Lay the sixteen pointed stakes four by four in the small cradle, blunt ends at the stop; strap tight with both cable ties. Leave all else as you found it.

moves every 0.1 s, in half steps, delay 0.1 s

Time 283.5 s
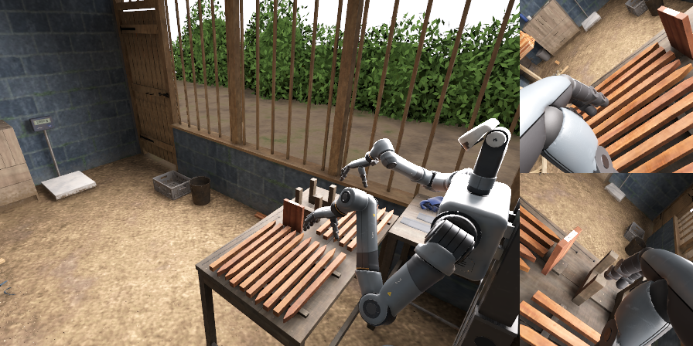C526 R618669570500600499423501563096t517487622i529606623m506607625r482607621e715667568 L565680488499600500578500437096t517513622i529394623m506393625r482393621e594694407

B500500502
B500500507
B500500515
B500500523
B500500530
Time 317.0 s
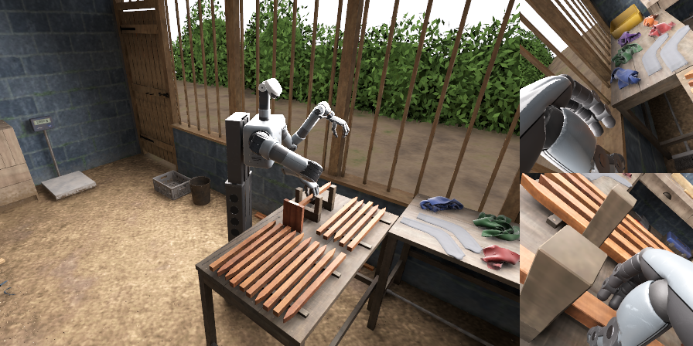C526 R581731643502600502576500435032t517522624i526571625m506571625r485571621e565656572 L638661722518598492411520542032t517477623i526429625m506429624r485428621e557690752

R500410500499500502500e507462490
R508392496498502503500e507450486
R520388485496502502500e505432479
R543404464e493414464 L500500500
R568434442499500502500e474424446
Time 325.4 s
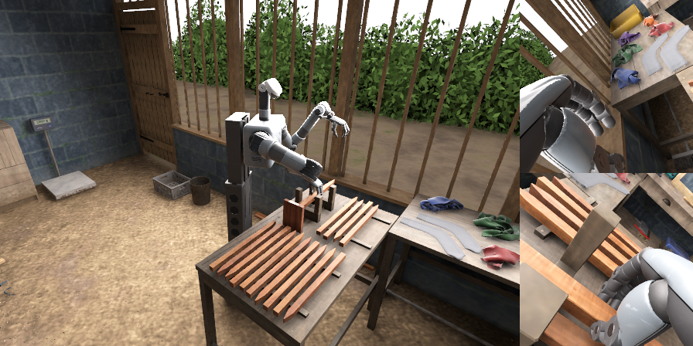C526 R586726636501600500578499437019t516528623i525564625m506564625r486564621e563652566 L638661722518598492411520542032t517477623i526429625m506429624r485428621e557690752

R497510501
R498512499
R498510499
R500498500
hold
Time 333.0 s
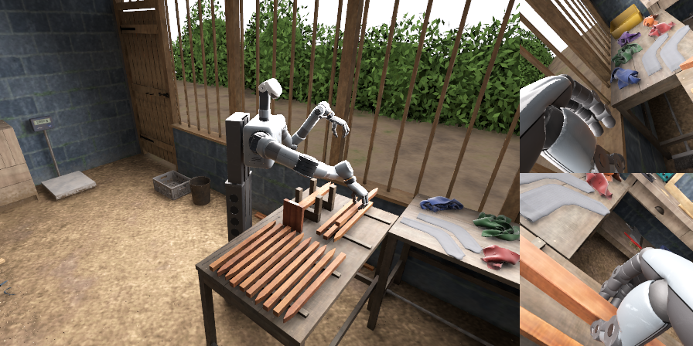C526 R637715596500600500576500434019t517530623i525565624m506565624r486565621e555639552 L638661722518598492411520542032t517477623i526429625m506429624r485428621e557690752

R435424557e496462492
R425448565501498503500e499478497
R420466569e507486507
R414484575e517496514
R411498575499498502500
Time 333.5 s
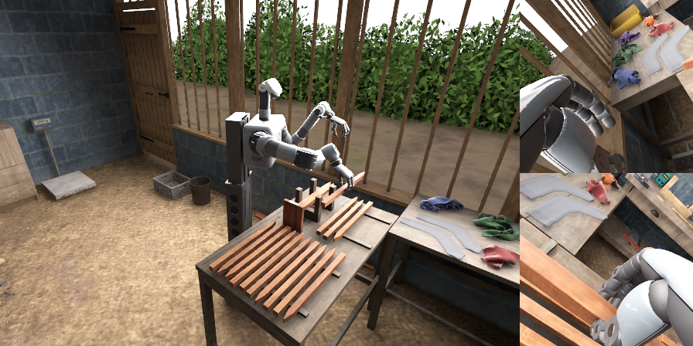C526 R618698612500600500576500435019t517530623i525565624m506565624r486565621e554631551 L638661722518598492411520542032t517477623i526429625m506429624r485428621e557690752

R412510573
R417524570502498501500e531526536
R436554556502498501500e529536536
R457582536e523548534
R479596517
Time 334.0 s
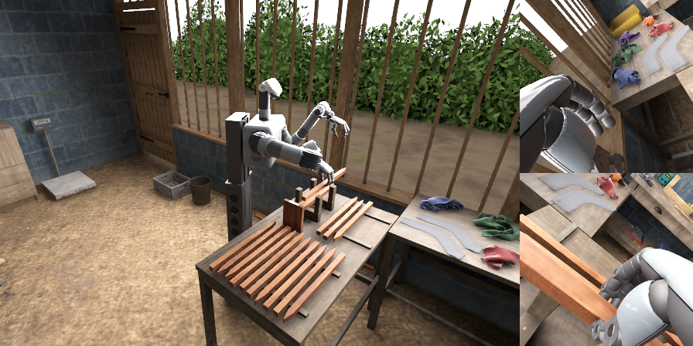C526 R597703631500600500577500436019t517530623i525565624m506565624r486565621e561637559 L638661723518598492411520542032t517477623i526429625m506429624r485428621e557690752

R492592504
R497572498
R498550499
R500524500
R500506500e503494502
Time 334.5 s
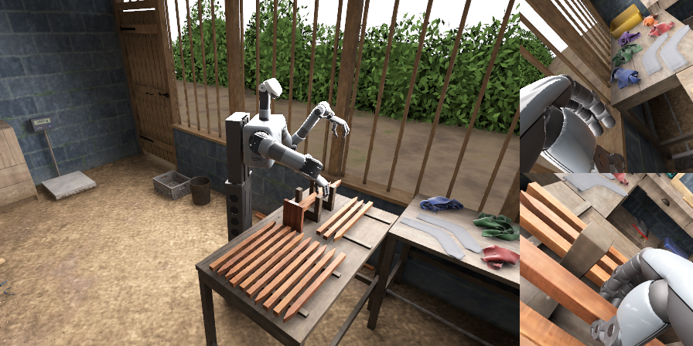C526 R594724633500600500577500436019t517530623i525565624m506565624r486565621e563649563 L638661722518598492411520542032t517477623i526429625m506429624r485428621e557690752

Rt503532486i498480492r501493498e503492502
hold
R498498499
R488502499
R479506498500498500500
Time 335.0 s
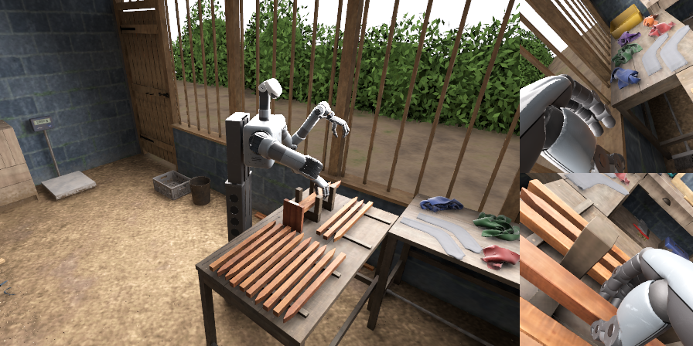C526 R594725633500600500577500436019t516530623i525565624m506565624r486564621e563648563 L638661722518598492411520542032t517477623i526429625m506429624r485428621e557690752

R479510498
R484512499
R490508501
hold
hold
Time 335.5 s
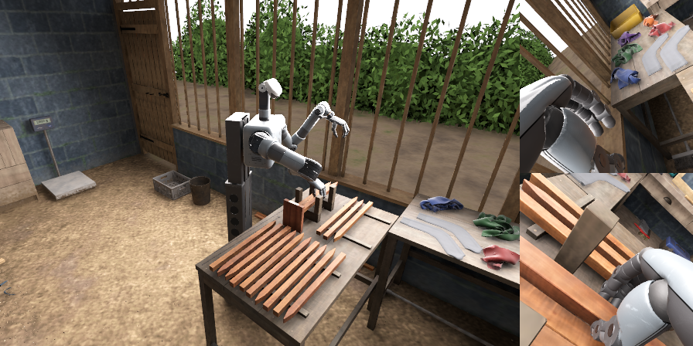C526 R590728633500600500578500437019t516530623i525565624m506565624r486565621e562650563 L638661722518598492411520542032t517477623i526429625m506429624r485428621e557690752

hold
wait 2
Rt501517495i499490497m500496498r500496499
R497500501t500501500i500499500m500499500r500500501
R497500501503500507500t500499500i500501500m500501500r500501500
R497502501510500514500t500499500i500502500m500502500r500502500
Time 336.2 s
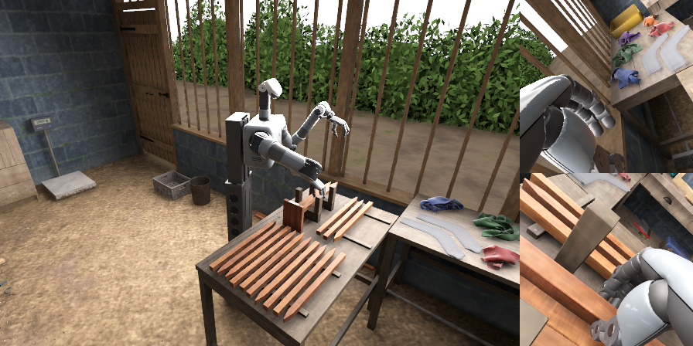C526 R589728633500600500578500437020t517529623i525566624m506566624r486565621e562650563 L638661722518598492411520542032t517477623i526429625m506429624r485428621e557690752

R497506501515500520500t500499500i500502500m500502500r500502499
R497506501520500523500t500498500i500502500m500503500r500503500
R499508502524500528500t500496500i500503500m500504500r500504500e480488472
R500508500526500529500r500503500
R500508500521500526500i500500499m500501499
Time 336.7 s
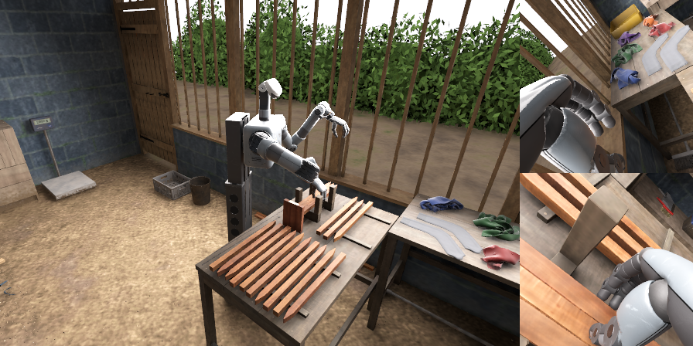C526 R589730633480597515575525439029t516526623i526572625m506571624r485569621e558649557 L638661722518598492411520542032t517477623i526429625m506429624r485428621e557690752

R501506498515500520500
R504504498i500497499
R505498496500500500500m500499500
R501476498494502491500m500499500
R500450500488502485500i500498500m500498501
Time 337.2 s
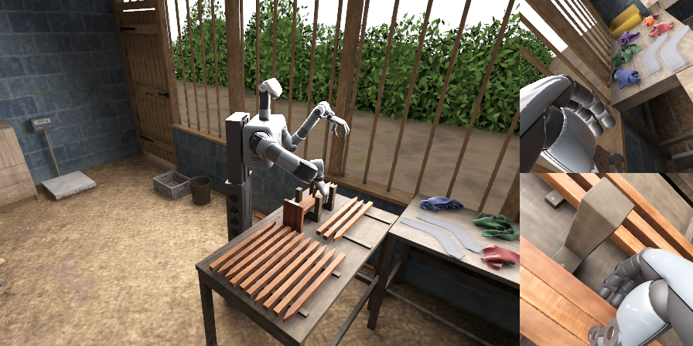C526 R589730633467591526571542443032t516524623i526572624m506572623r485571621e555648554 L638661722518598492411520542032t517477623i526429625m506429624r485428621e557690752

R498422503481502478500i500499500m500497500
R499400502476502472500t500499500m500499501r500501500e523452516
R512390496474502471500e525440520
R535394487474502471500e523440520
R565424471481502478500i500501501e507450507
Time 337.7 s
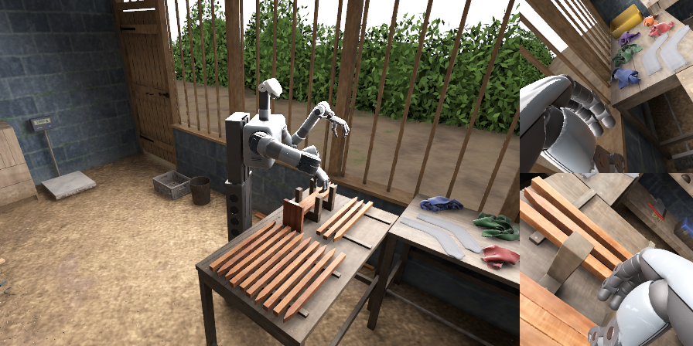C526 R591709632488599510576515436031t516523623i526570624m506570624r485571621e559637556 L638661722518598492411520542032t517477623i526429625m506429624r485428621e557690752

R592454456489502488500
R606478446
R610496444498500499500
R610510444e498498496
R604524445e503504502
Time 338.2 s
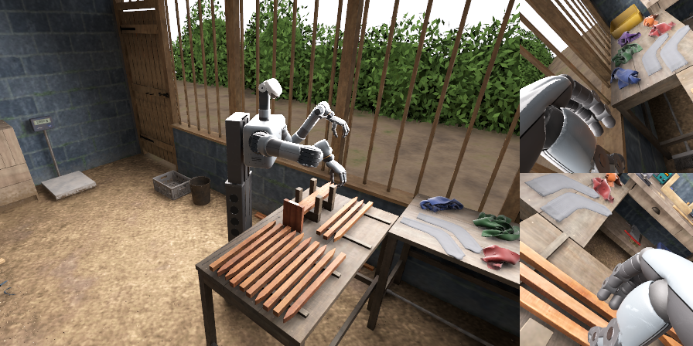C526 R615697620499600500576501435032t516523623i526571625m506571625r485572621e559630555 L638661722518598492411520542032t517477623i526429625m506429624r485428621e557690752

R591548448499500497500e508520506
R577574450e511538512
R558594457e510548514
R541610465e509554516
R526612476e508558520
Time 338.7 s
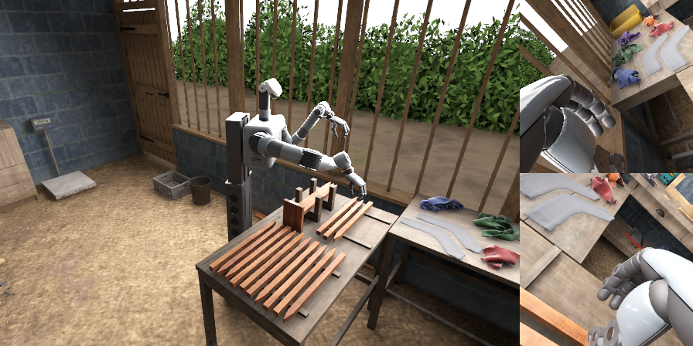C526 R638712607499600500576501434032t516523623i526571625m506571625r485572621e561636558 L638661722518598492411520542032t517477623i526429625m506429624r485428621e557690752

R514604486e505556521
R506582494e504544519
R498560499
R497530501
hold
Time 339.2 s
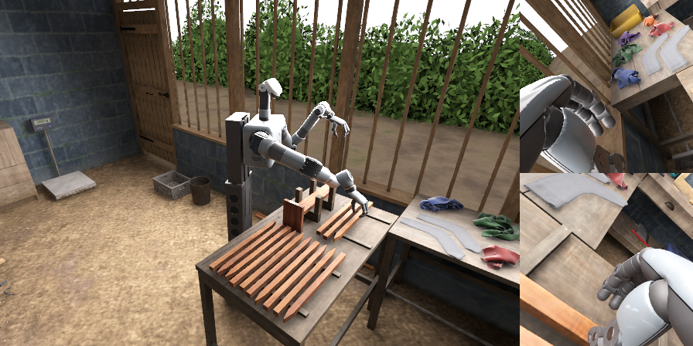C526 R643736603499600500575500434032t516523623i526571625m506571625r485572621e563649563 L638661722518598492411520542032t517477623i526429625m506429624r485428621e557690752

hold
hold
R495518504
R491532506
R495536504
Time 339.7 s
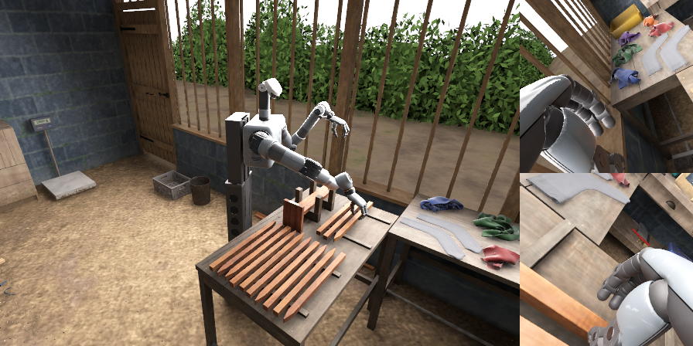C526 R642740603500600500575500434032t516523623i526571625m506571625r485572621e562650564 L638661722518598492411520542032t517477623i526429625m506429624r485428621e557690752

R503528499
R502516497
hold
hold
R500500500t501502501i500496500m500497500r500497500
Rt500508501i499490500m500491500r501491500
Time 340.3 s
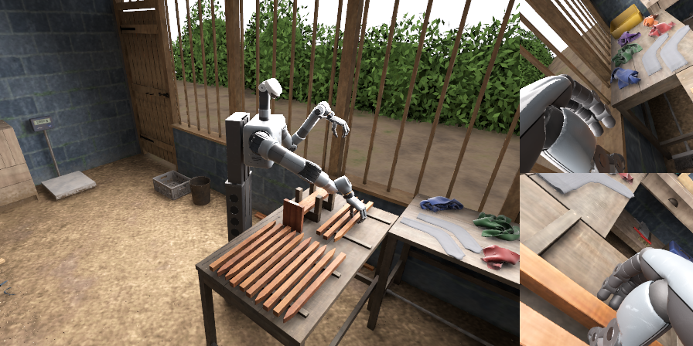C526 R642745603500600500575500434032t516522623i526571625m506571625r485572621e562654566 L638661722518598492411520542032t517477623i526429625m506429624r485428621e557690752

Rt500504500i500498500m500498500r501493500
Rt501509497i500496498m500499499
Rt502520493i499491496m500498498
Rt504532487i499483494m500493497r500494498
Rt504531487i499483494m500492497r501493498
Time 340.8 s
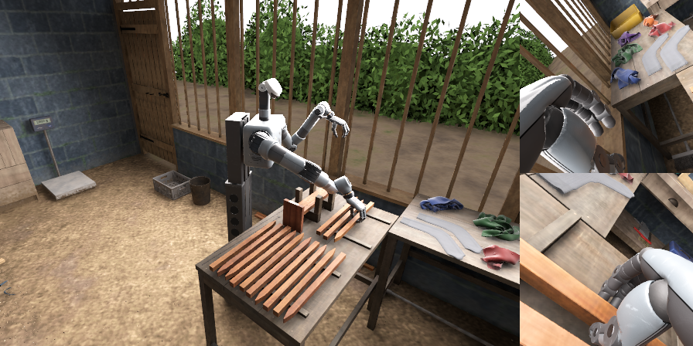C526 R642745603500600500575500434021t517528623i525566624m506566624r486565621e562654566 L638661722518598492411520542032t517477623i526429625m506429624r485428621e557690752

R500498500t504532487i498480493m500490497
hold
hold
R500494500t504532486
R500476500
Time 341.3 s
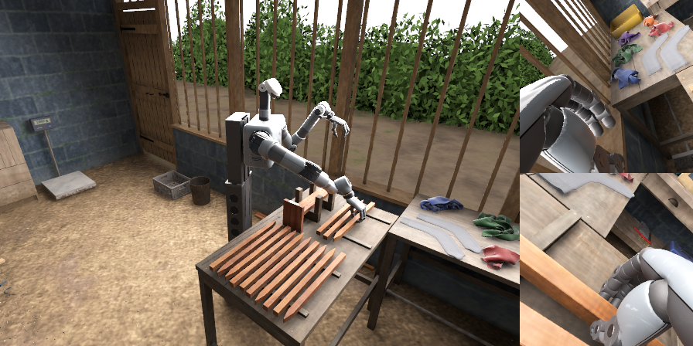C526 R642745603500600500575500434019t517529623i525565624m506565624r486564621e562654565 L638661722518598492411520542032t517477623i526429625m506429624r485428621e557690752

R499452502e502468487
R496424502e498450477
R494402506e497446476
R489388509e492440473
R483382515e493440478
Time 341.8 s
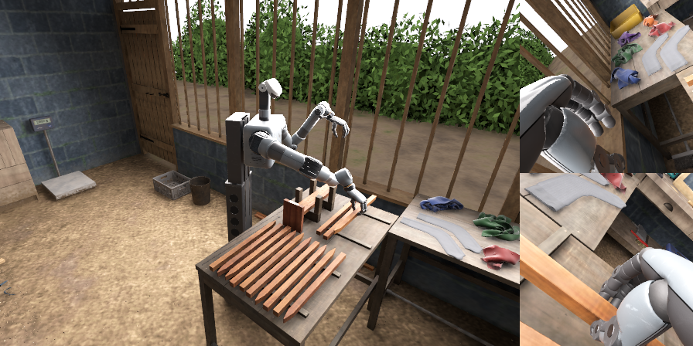C526 R641730604500600500576500434019t517530623i525565624m506565624r486564621e562645561 L638661722518598492411520542032t517477623i526429625m506429624r485428621e557690752

R479382517499496502500e490442479
R475388519500490500500e484440477 Le503502499
R469414518500472500500
R467438517499456502500
R465470513499446502500
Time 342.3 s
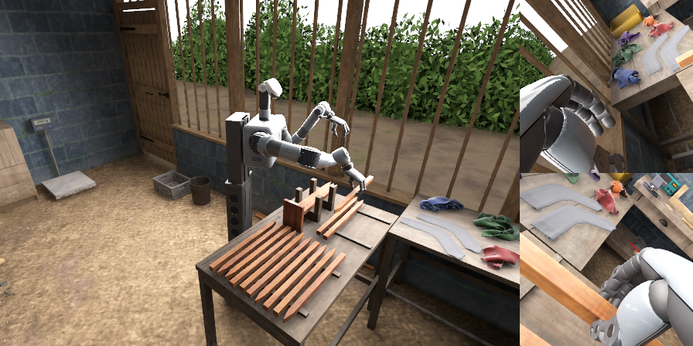C526 R635701608501600500582499443019t517530623i525565624m506565624r486564621e557630554 L638661723518598492411520542032t517477623i526429625m506429624r485428621e557690752

R469490510500444500500
R471500507502444501500e457486467
R471500507501446503500
R470498509500446500500
R470500509500444500500
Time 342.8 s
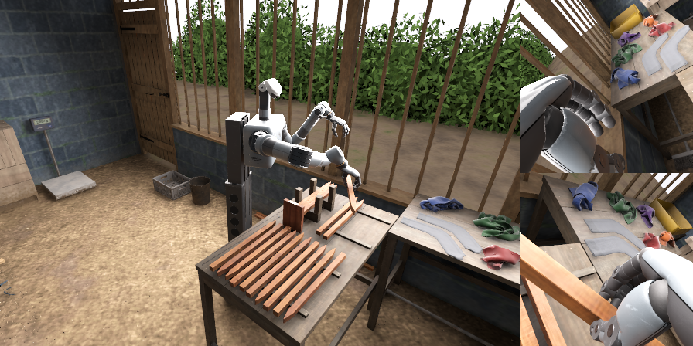C526 R627697611500600500600500491019t517530623i525565624m506565624r486564621e546625545 L638661722518598492411520542032t517477623i526429625m506429624r485428621e557690752

R471498507500444500500
R471498507500446500500
R470498509500446500500e475472490
R471498507500446500500
R473498508499444502500t503532487m500490496r501493498
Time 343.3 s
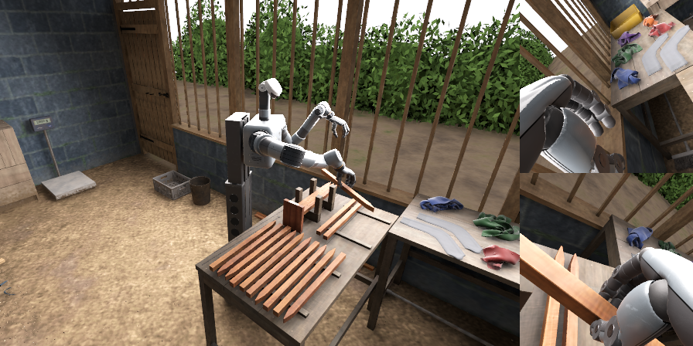C526 R619697614500600500591500542019t517530623i525565624m506565624r486564621e537621540 L638661722518598492411520542032t517477623i526429625m506429624r485428621e557690752

R472498510499444502500
R473498511500446500500
R476500510500446500500
R477500513497444501500
R476498518497444501500
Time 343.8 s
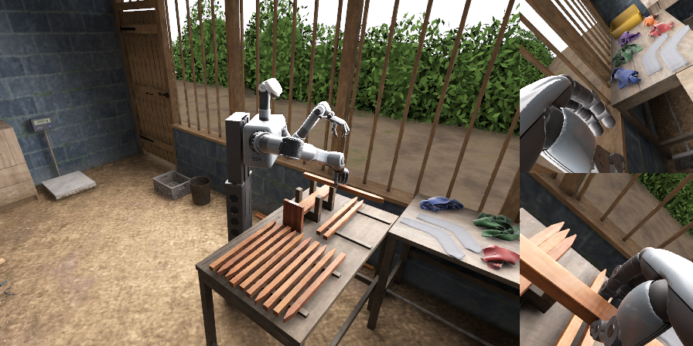C526 R611697616500600500558500582019t517529623i525565624m506565624r486564621e537614541 L638661722518598492411520542032t517477623i526429625m506429624r485428621e557690752

R476500518499444502500
R474500517500444500500
R474500517500444500500
R477500516499444502500
R476498518499444502500e530518516
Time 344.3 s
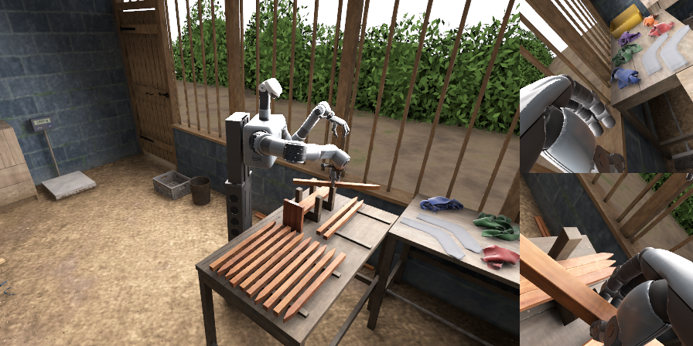C526 R605697621501600500508500600019t517529623i525565624m506564624r486564621e541620542 L638661722518598492411520542032t517477623i526429625m506429624r485428621e557690752

R476498518499444502500e531514518
R476500518500444500500e533514522
R476500518500444500500e532510524
R476500518498446499500
R476504518497446501500
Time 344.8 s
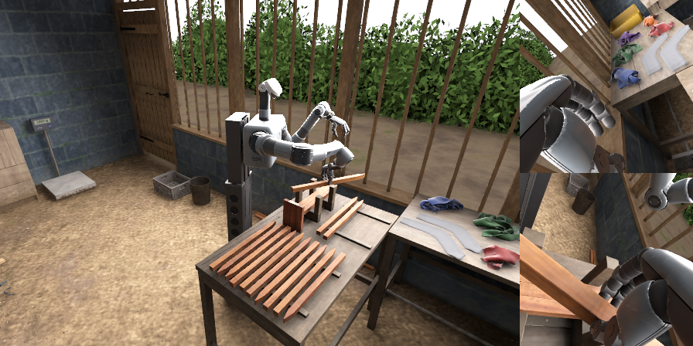C526 R598697625500600500456500590019t517529623i525565624m506565624r486564621e550624548 L638661722518598492411520542032t517477623i526429625m506429624r485428621e557690752

R477530516499448502500
R479560513500456500500e533534530
R486586507500472500500e525540524
R494592501e518544519 Le500498500
R498576499500498500500e512538515
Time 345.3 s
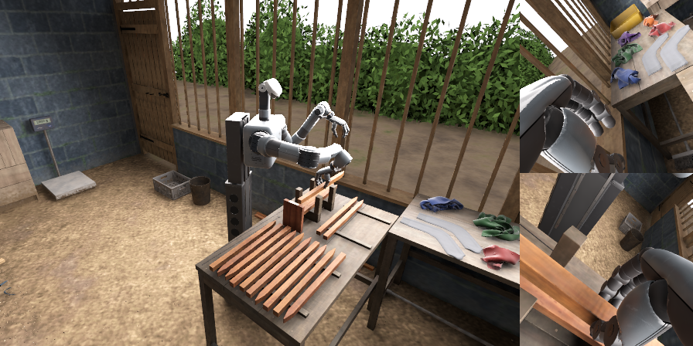C526 R593709629500600500423500564019t517529623i525565624m506564624r486564621e558632555 L638661723518598492411520542032t517477623i526429625m506429624r485428621e557690752

R498550499
R498524499
R500506500
hold
hold
